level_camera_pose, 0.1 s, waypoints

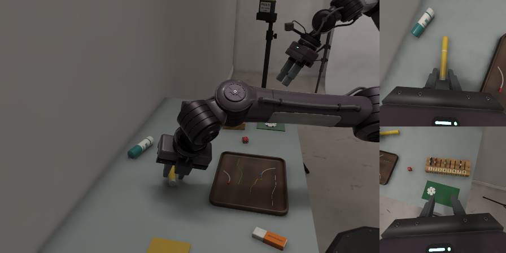R 310 324 1001, -49 87 -7, -13 0 99, 40. L -36 433 626, -26 85 45, 96 24 10, 26. Camera 462, 0 44 90, 100 0 0
R577581500451587493487500599040 L491608407474585545596524510026

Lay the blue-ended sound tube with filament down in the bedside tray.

R577581500451587493486500599040 L492607406473586544596524512026
